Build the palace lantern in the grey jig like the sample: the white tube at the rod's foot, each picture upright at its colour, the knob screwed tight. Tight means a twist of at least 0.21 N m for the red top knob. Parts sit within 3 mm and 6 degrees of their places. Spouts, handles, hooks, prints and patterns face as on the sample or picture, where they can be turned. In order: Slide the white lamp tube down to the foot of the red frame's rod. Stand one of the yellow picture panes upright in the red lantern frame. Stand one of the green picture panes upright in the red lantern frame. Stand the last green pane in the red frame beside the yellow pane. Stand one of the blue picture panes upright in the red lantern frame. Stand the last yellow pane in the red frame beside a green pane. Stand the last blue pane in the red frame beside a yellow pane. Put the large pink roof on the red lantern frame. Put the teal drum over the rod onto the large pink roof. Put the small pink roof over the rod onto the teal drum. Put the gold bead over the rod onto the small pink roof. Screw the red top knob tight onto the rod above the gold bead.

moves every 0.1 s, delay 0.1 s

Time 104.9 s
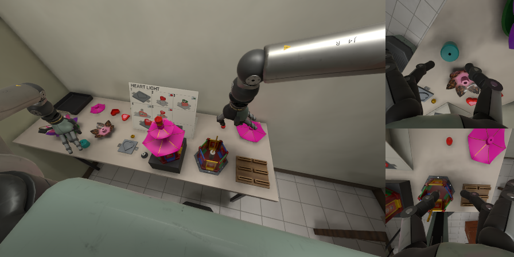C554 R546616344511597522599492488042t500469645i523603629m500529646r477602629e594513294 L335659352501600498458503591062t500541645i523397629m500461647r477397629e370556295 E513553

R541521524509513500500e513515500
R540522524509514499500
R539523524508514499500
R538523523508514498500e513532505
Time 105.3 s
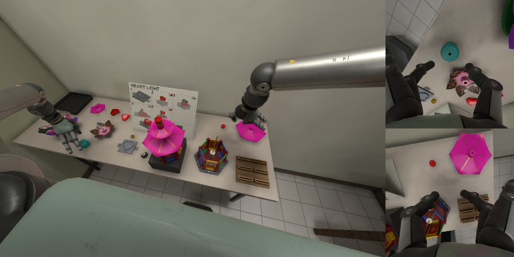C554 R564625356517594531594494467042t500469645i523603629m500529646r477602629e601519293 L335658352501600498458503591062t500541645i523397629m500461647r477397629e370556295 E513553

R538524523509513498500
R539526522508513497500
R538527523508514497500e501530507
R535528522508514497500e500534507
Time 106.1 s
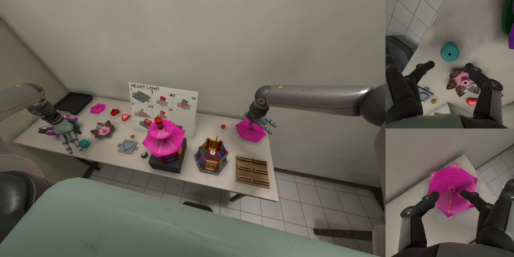C554 R596650376538584540574498433043t500469645i523603629m500529646r477602629e604545298 L335659352501600498458503591062t500541645i523397629m500461647r477397629e370556295 E513553

R509516504
R503509501
R501504499
hold
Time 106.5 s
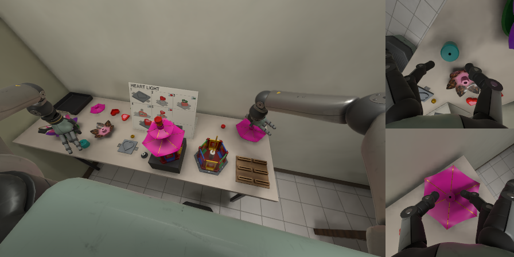C554 R599656379539583540573498432043t500469645i523603629m500529646r477602629e604554298 L335658352501600498458503591062t500541645i523397629m500461647r477397629e370556295 E513553

hold
hold
R499507497
R497516495501500499500
R497519495
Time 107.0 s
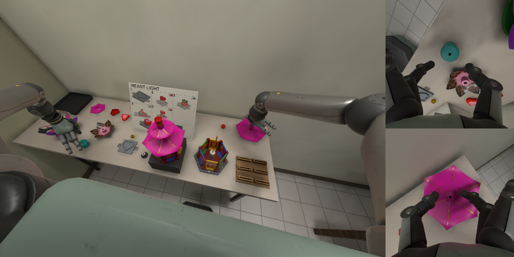C554 R599658379539583540573498432043t500469645i523603629m500529646r477602629e604555298 L335659352501600498458503591062t500541645i523397629m500461647r477397629e370556295 E513553

R498517497
R500515498
R500514497t500501500m500499500
R501508499t500505500m500496500
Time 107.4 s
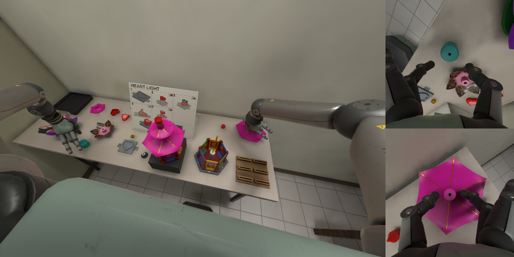C554 R598666377540582540573498432043t500469645i523603629m500529646r477602629e602560299 L335659352501600498458503591062t500541645i523397629m500461647r477397629e370555295 E513553

R501503499t500508500m500492500
Rt500511500m500489500
R500500498t500511500m500489500
Rt500502499m500497499
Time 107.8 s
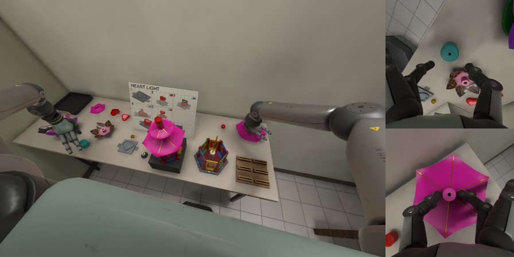C554 R598668378540582540573498432030t500475645i523603629m500523646r477602629e601561299 L335659352501600498458503591062t500541645i523397629m500461647r477397629e370556295 E513553

Rt500508497i500498502m500487495r500496503
R501499499t500515494i500495504m500476489r500494505
Rt500520492i500492506m500471486r500494505
Ri500493506r500494505
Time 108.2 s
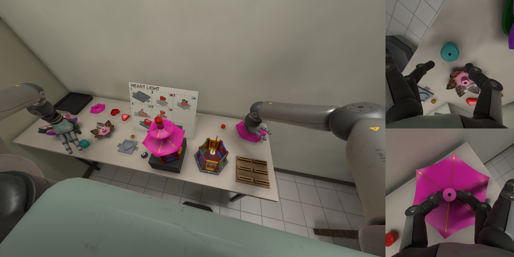C554 R598668377540582540573498432022t500479644i523601631m500518645r477599632e601562299 L335659352501600498458503591062t500541645i523397629m500461647r477397629e370556295 E513553

Rt500520492i500494505m500472487r500494505
R500497499i500493505r500493505
R500488499r500493504
R500478497500502501500r500495503
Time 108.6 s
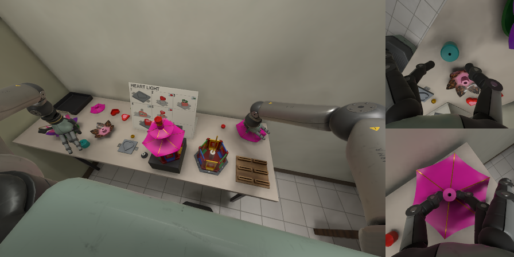C554 R598668377540582540573498432020t500480644i523593637m500518645r477593637e601561299 L335659352501600498458503591062t500541645i523397629m500461647r477397629e370555295 E513553

R496470487500511503500i500496503r500494503
R492467477499521505500i500495503r500493504
R488471475500530509500
R485478477500536512500i500499500r500494503e488496507
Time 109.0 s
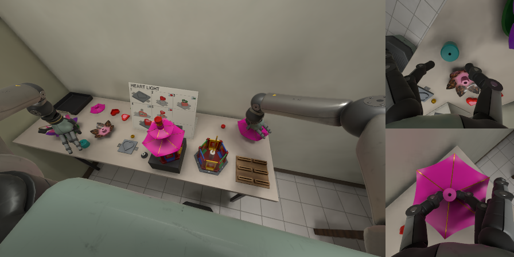C554 R596657372542584534562501421020t500480644i523587641m500518645r477585642e603556299 L335658352501600498458503591062t500541645i523397629m500461647r477397629e370555295 E513553

R484482478500539513500i500499500e482486511
R483480478500540511500i500498501r500497501e479476511 Le502501504
R482477475500542508500e475471511
R481475471499544506500i500496502r500498501e475470509
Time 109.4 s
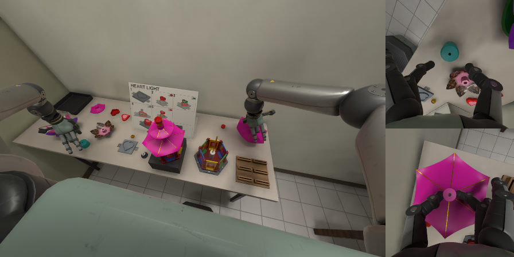C554 R589648362539591512509509401020t500480644i523584642m500518645r477579644e598549301 L335659352501600498458503591062t500541645i523397629m500461647r477397629e370556295 E513553

R481472471498544505500e476471507
R480470473497544504500e478471504
R479469474496545504500e481471501
R479468476496546504500i500498500e486472498
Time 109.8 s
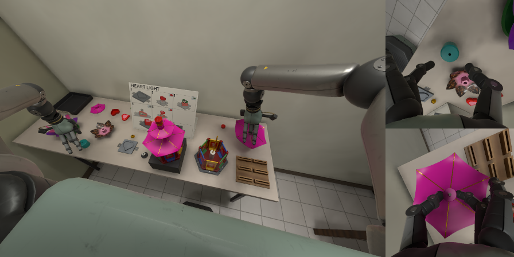C554 R580636350531594487446506416020t500480644i523580644m500518645r477578645e590536304 L335659352501600498458503591062t500541645i523397629m500461647r477397629e370556295 E513553

R481468479495545504500e491473495
R482468482494545505500e496475493
R483468484493544504500e500479492
R485468485491544503500e504484492
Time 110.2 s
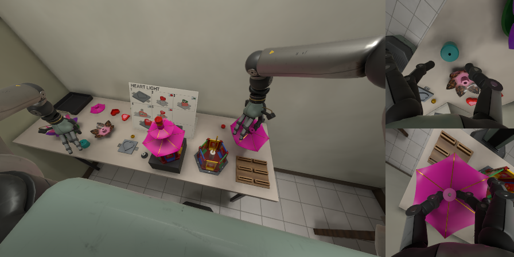C554 R570623341508594467405498470020t500480644i523578644m500518645r477577645e588523301 L335659352501600498458503591062t500541645i523397629m500461647r477397629e370556295 E513553

R487468487488543502500e505489493
R489469488486540502500e506492494
R492474492487532502500e504494496
R495481494490522501500e501497498
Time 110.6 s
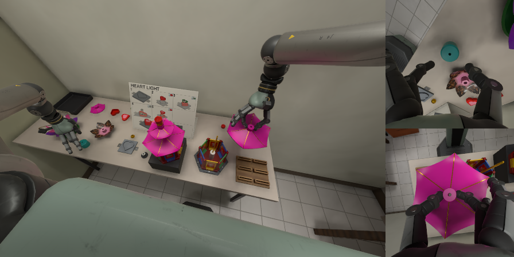C554 R563609336480587455406496534020t500480644i523578644m500518645r477577645e592516297 L335659352501600498458503591062t500541645i523397629m500461647r477397629e370556295 E513553

R497488496494512501500
hold
hold
R501500498500500500500
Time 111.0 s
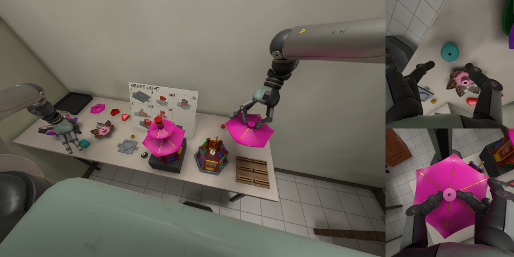C554 R561603334469582453415499553020t500480644i523578644m500518645r477577645e593515296 L335659352501600498458503591062t500541645i523397629m500461647r477397629e370556295 E513553

R501500498
hold
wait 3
R492500497
R482500495
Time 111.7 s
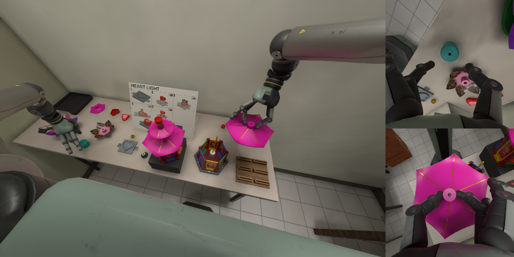C554 R561603334469582452416499553020t500480644i523578644m500518645r477577645e593516296 L335659352501600498458503591062t500541645i523397629m500461647r477397629e370556295 E513553

R473500494
R464500493e496503503
R458500491e493501504
R456500490
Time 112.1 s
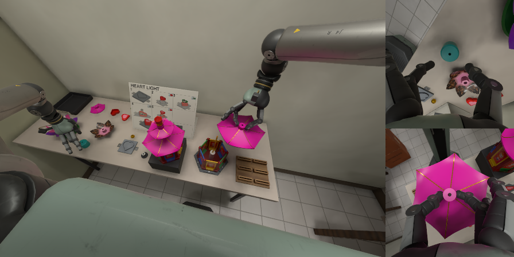C554 R549604333469582452415499553020t500480644i523578644m500518645r477577645e593517296 L335659352501600498458503591062t500541645i523397629m500461647r477397629e370556295 E513553

R459500492
R466501493
R477504494
R490506497
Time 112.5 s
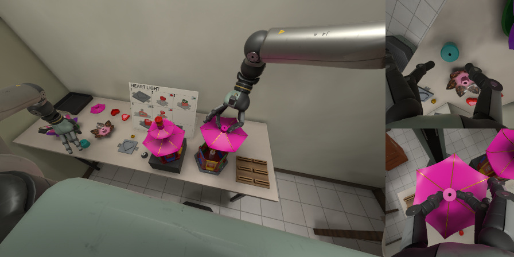C554 R532604330470582452415499553020t500480644i523578644m500518645r477577645e591520299 L335659352501600498458503591062t500541645i523397629m500461647r477397629e370556295 E513553

R497504498
hold
hold
hold
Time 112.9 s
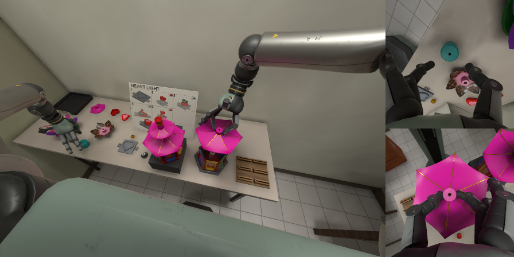C554 R529606329469582452415499553020t500480644i523578644m500518645r477577645e590522300 L335659352501600498458503591062t500541645i523397629m500461647r477397629e370556295 E513553

hold
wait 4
R501500498
R501501498501500500500
R500503498
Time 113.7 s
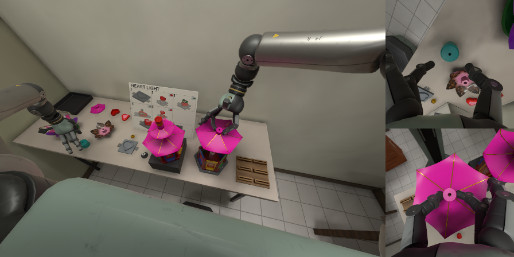C554 R529606329469582452415499553020t500480644i523578644m500518645r477577645e590522300 L335659352501600498458503591062t500541645i523397629m500461647r477397629e370556295 E513553

R500504498
R501505498
R501504499
R501504499
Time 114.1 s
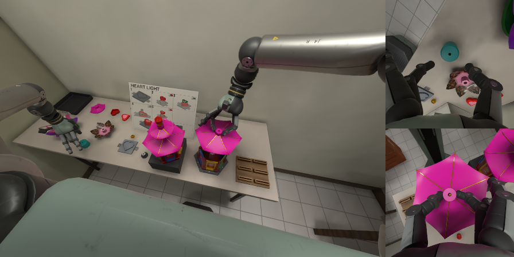C554 R529608329469583453415499553020t500480644i523578644m500518645r477577645e591523300 L335659352501600498458503591062t500541645i523397629m500461647r477397629e370556295 E513553

R501504498
R501504498
hold
hold
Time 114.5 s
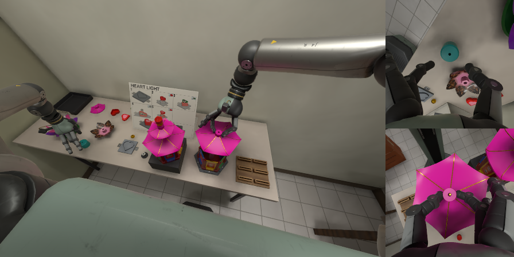C554 R529611329469583453415499553020t500480644i523578644m500518645r477577645e591525301 L335659352501600498458503591062t500541645i523397629m500461647r477397629e370556295 E513553

hold
R500510498
R500522498
R501532499
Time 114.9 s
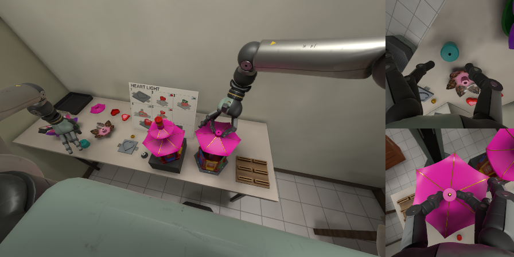C554 R529613329469583453415499553020t500480644i523578644m500518645r477577645e591526301 L335659352501600498458503591062t500541645i523397629m500461647r477397629e370556295 E513553

R501538499e493520508
R501542498
R500540498
R500531498
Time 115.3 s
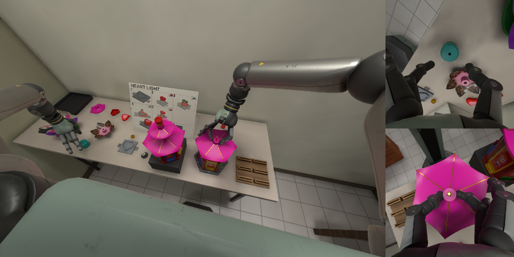C554 R529629329469582452415499553020t500480644i523578644m500518645r477577645e589535304 L335659352501600498458503591062t500541645i523397629m500461647r477397629e370556295 E513553

R501522498
R501511498
hold
hold
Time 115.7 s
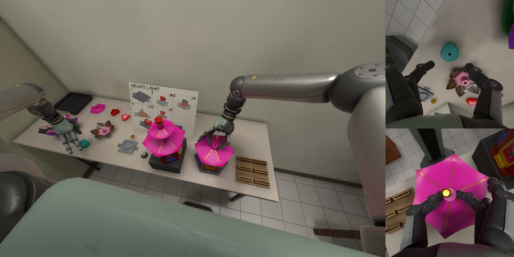C554 R529640329469583453415499553020t500480644i523578644m500518645r477577645e588542305 L335659352501600498458503591062t500541645i523397629m500461647r477397629e370556295 E513553

hold
R501500499
R501502499
R501504499
R501504499
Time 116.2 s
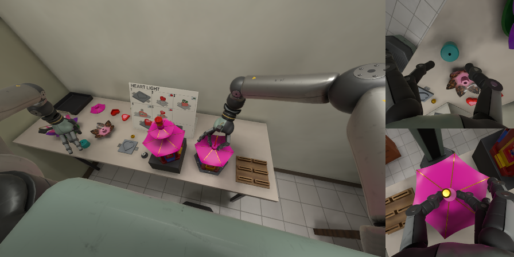C554 R529640329469583453415499553020t500480644i523578644m500518645r477577645e588543306 L335659352501600498458503591062t500541645i523397629m500461647r477397629e370556295 E513553

R501504498
R500504498
R501499499
hold
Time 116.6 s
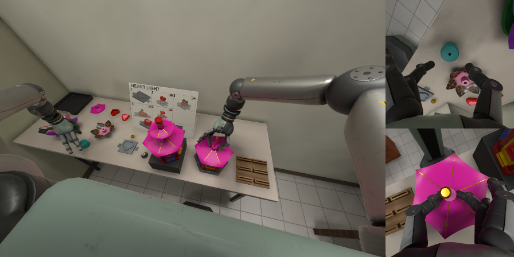C554 R529642329469583453415499553020t500480644i523578644m500518645r477577645e588544306 L335659352501600498458503591062t500541645i523397629m500461647r477397629e370556295 E513553

hold
hold
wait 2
Rt500519492i500499501m500473488
R500499498t500509497m500487496
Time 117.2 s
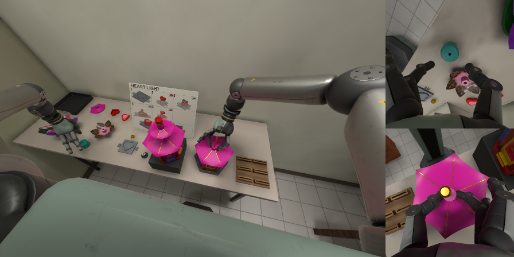C554 R529642329469583453415499553021t500480644i523578645m500518646r477577645e588543306 L335659352501600498458503591062t500541645i523397629m500461647r477397629e370556295 E513553

Rt500499500i500500499m500499500
Ri500500499m500501500
Rt500499500
R501499499i500501500
Rt500499500i500502500m500501500r500502499
Rt500494500i500505498m500505500r500505498
Rt500493500i500511494m500507500r500514492
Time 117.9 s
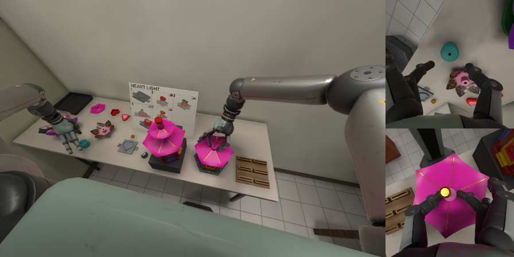C554 R529642329469583453415499553026t500478644i523579644m500521646r477578645e588543306 L335659352501600498458503591062t500541645i523397629m500461647r477397629e370556295 E513553

Ri500514492r500518489
Ri500517489m500503500r500516489
R501498499i500513491r500512491 L501500498
R504490503i500509493r500508494 L499508497
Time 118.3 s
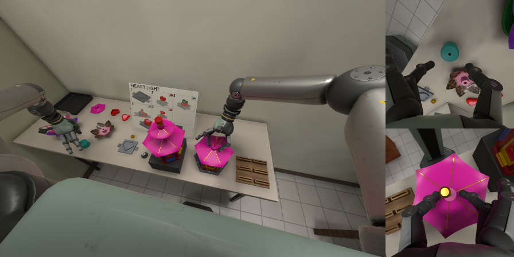C554 R529642329469583453415499553038t500471644i523595635m500527646r477596635e588543306 L335659352501600498458503591062t500541645i523397629m500461647r477397629e370556295 E513553

R508481509i500505496r500505496 L497517495
R512470516i500503498 L497521495
R515463520500499499500 L498520496
R521461519502499498500i500501499r500503497 L500517498
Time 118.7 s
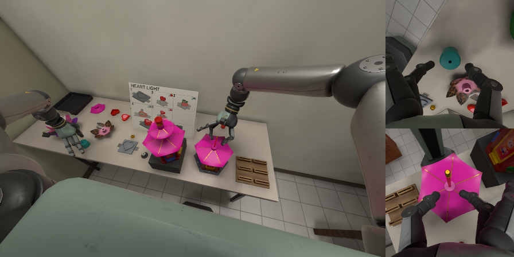C554 R532632335469583453415499553038t500471644i523602629m500527646r477600631e587538305 L333667351501600497458503591062t500541645i523397629m500461647r477397629e371559297 E513553

R527464513504500497500r500504496 L501514498t500498500m500502500
R537480498507500495500r500504496 L502508498t500495500m500505500
R545497483509500494500r500504496e539484479
R548507476510500494500e546489474 L502498498t500495500m500505500
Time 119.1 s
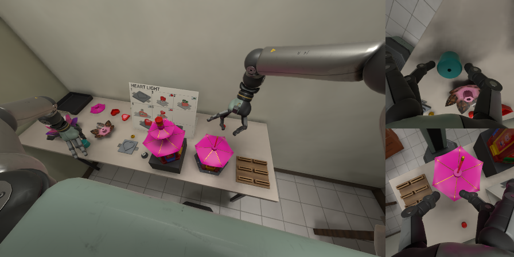C554 R546620338475588460415500553038t500471644i523602629m500527646r477600632e590527301 L334673350501600497458503591057t500539645i523397629m500464647r477397629e374563299 E513553

R547512473511500493500e544493472 Lt500495500m500505500
R543514473510500493500 Lt500495500m500505500
R542515472510500493500e542508470 Lt500495500m500505500
R541517472510500493500 Lt500495500m500506500
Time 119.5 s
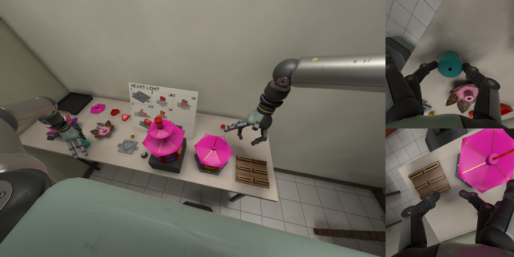C554 R566626327484595474415500553038t500471644i523603629m500527646r477600632e610523289 L333672351501600498458503591047t500534645i523397629m500469647r477397629e373563299 E513553

R541518472510500493500e538514466 Lt500494500m500506500
R541518472511500494500e536517463 Lt500496499i500501501m500506498r500501501
R542519471510500493500 Lt500490497i500505504m500516495r500505504
R539518472509500493500e528518462 Lt500484495i500506505m500525491r500506505
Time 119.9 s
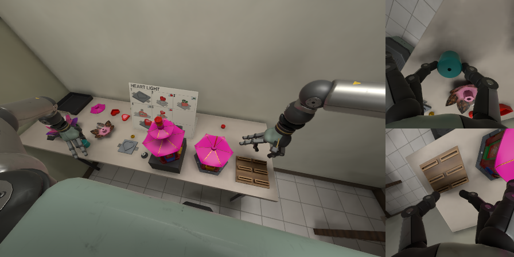C554 R584635316494599490415500553038t500471644i523603629m500527646r477600632e628530273 L333673351501600498458503591043t500532645i523397629m500471647r477397629e373563299 E513553

R535518474508500494500e525522462 Lt500483495i500506505m500525492r500506505
R526515482505500497500e516518473 Lt500483495i500506505m500525492r500506505
R518512488 Li500506505r500506505
R509507494 Li500507505r500507505
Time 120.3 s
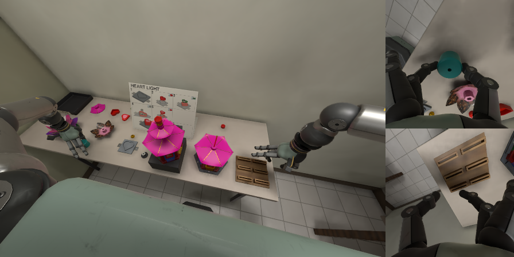C554 R597642307500600500415500552038t500471644i523603629m500527646r477600632e638538257 L333672351501600498458503591041t500530645i523404635m500472646r477404635e373563300 E513553

Li500507505r500507505
hold
Li500505503r500505503
hold
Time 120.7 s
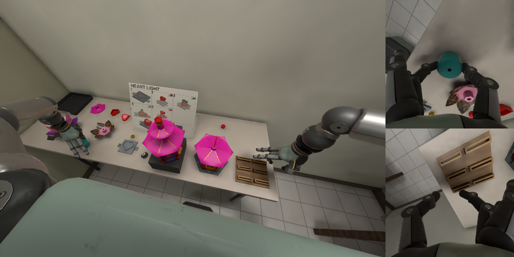C554 R599643306500600499415501552038t500471644i523603629m500527646r477600632e640539255 L333673351501600498458503591041t500530645i523411640m500472646r477411640e373563300 E513553

hold
Li500503501r500503501
hold
Li500503502r500504502
Li500505502r500505502
L501497499
L501488499i500502501r500504502
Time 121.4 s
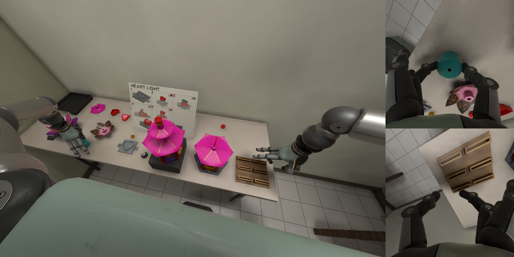C554 R598643306500600499415501552038t500471644i523603629m500527646r477600632e640539255 L333672351501600498458503591041t500530645i523419644m500472646r477419644e373563300 E513553

L501476499i500502501
L504462501500495498500
L511453505499491496500
L527455512499491494500
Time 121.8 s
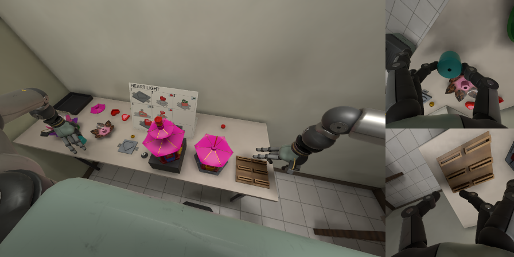C554 R599643306500600499415501552038t500471644i523603629m500527646r477600632e640539255 L334660352503600498453504588041t500530645i523422645m500472646r477422645e371558297 E513553

L542463519500493494500
L553474522500495494500
L558483521500497495500
L561487518499498496500
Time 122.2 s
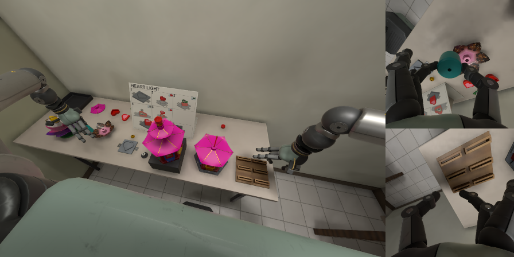C554 R598643306500600499415501552038t500471644i523603629m500527646r477600632e640539255 L353647360512599498446508583041t500530645i523422645m500472646r477422645e370552296 E513553

L562487516498498497500
L563484514497497498500
Re499500502 L562481513497497498500e513489518
L561479511496497499500e516482521
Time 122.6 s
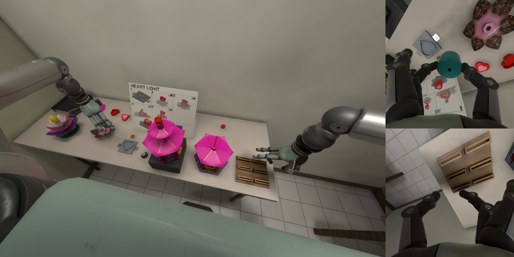C554 R598643306500600499415501552038t500471644i523603629m500527646r477600632e640539255 L380641367515599495443513581041t500530645i523422645m500472646r477422645e372551300 E513553

L561477511495497500500e521479525
L560477510495497500500e525479526
L561477510496497500500e528479526
L561478509496497500500e530483526
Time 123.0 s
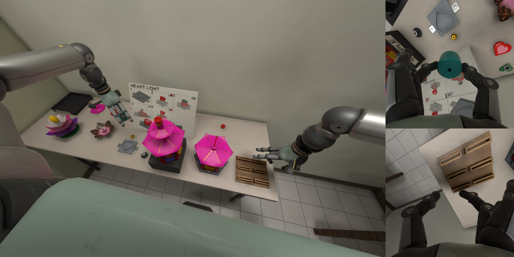C554 R598643306500600499415501552038t500471644i523603629m500527646r477600632e639539255 L406631373516598490439518577041t500530645i523422645m500472646r477422645e380542309 E513553

L561479508497496501500e533481525
L562479508498495501500e536480524
L561478508498495501500e538481522
L561479506499496501500e538485520
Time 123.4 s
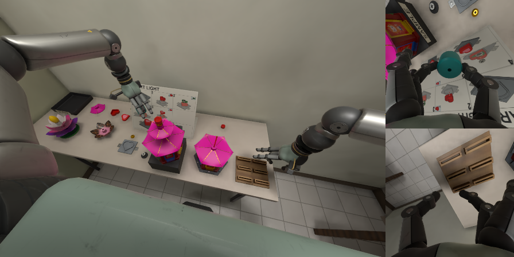C554 R598643306500600499415501552038t500471644i523603629m500527646r477600632e639539255 L433622377515598487434520572041t500530645i523422645m500472646r477422645e394533319 E513553

L561480504501497502500e537488517
L562483498502498502500e537485514
L562486491502500502500e537485512
L561489483501502502500e536490511
